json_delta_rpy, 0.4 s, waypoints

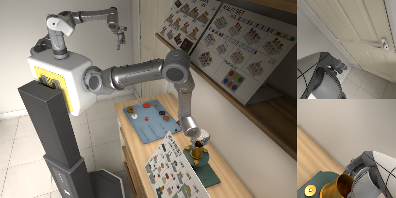R 271 -708 186, -1 0 -100, 86 -51 0, 51, tips 13 16 134, 26 84 136, 7 83 136, -11 47 60. L 661 82 488, 0 0 -100, -94 -35 0, 104, tips 9 10 133, 25 -112 135, 6 -113 135, -11 -113 131. Base. Camera -555 -843 1083, 70 39 -59, 49 -87 1

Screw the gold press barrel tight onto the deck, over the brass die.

{"right": {"position": {"x": 0.6, "y": -0.9, "z": 0.7}, "rotation": {"roll": -0.2, "pitch": -0.4, "yaw": 20.9}, "grip": 0.58, "thumb": {"thumb_x": -1.1, "thumb_y": -4.6, "thumb_z": 0.0}, "index": {"index_x": 0.0, "index_y": 5.1, "index_z": 0.0}, "middle": {"middle_x": 0.0, "middle_y": 5.6, "middle_z": 0.0}, "ring": {"ring_x": 0.0, "ring_y": -1.0, "ring_z": 2.0}}, "left": {"position": {"x": 0.1, "y": -0.1, "z": 0.0}}, "base": {"forward": 0.0, "left": 0.1, "turn_left": 0.0}}
